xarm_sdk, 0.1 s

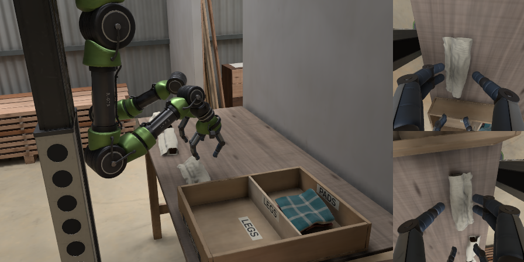R 378 -98 145, -9 11 -99, -100 2 9, 51, tips 0 -35 145, 12 34 146, -12 34 146. L 377 78 143, -9 -11 -99, 100 -2 -8, 51, tips 0 35 145, 12 -34 147, -12 -34 147. Base. Camera 58 -1263 685, 22 91 -35, 97 -26 -4
right.set_servo_cartesian([377.9, -97.8, 144.6, 174.9, 5.9, -91.9])
right.set_gripper_position(347)
right.move_thumb(0.0, -34.8, 145.4)
right.move_index(11.5, 33.7, 146.4)
right.move_middle(-11.5, 33.7, 146.4)
left.set_servo_cartesian([376.9, 78.2, 143.0, -175.2, 6.3, 89.2])
left.set_gripper_position(347)
left.move_thumb(0.0, 34.8, 145.4)
left.move_index(11.5, -33.7, 146.5)
left.move_middle(-11.5, -33.9, 146.9)
base.move(0.0, 0.0, 0.0)

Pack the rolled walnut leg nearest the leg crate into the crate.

right.set_servo_cartesian([378.0, -97.1, 143.0, 174.9, 6.1, -91.9])
right.set_gripper_position(375)
right.move_thumb(0.0, -37.8, 145.4)
right.move_index(11.5, 36.7, 146.4)
right.move_middle(-11.5, 36.7, 146.4)
left.set_servo_cartesian([377.2, 76.9, 140.4, -175.2, 6.1, 89.2])
left.set_gripper_position(374)
left.move_thumb(0.0, 37.8, 145.4)
left.move_index(11.5, -36.7, 146.5)
left.move_middle(-11.5, -35.9, 146.9)
base.move(0.1, -0.2, 0.0)
